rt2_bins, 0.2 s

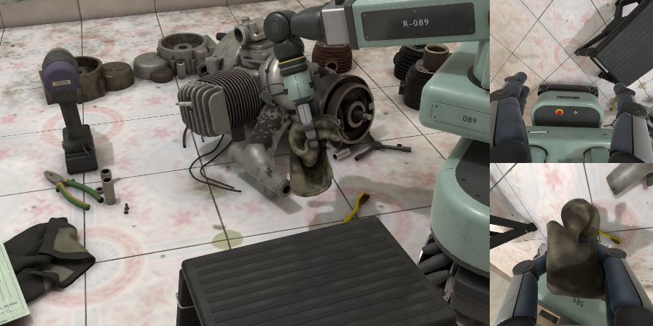R 139 -507 212, 20 42 -88, -83 -40 -38, 10, tips 0 -14 144, 12 11 145, -12 16 145. L 529 -7 525, 0 0 -100, 0 -100 0, 126, tips 0 75 145, 12 -74 147, -12 -74 147. Camera 1155 -11 895, -70 -46 -54, -53 85 -3

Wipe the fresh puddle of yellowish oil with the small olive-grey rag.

0 110 146 120 141 150 117 255 128 128 128 128 128 128 128 128 128 128 128 128 128 128 128 0 128 128 128 128 128 128 128 128 128
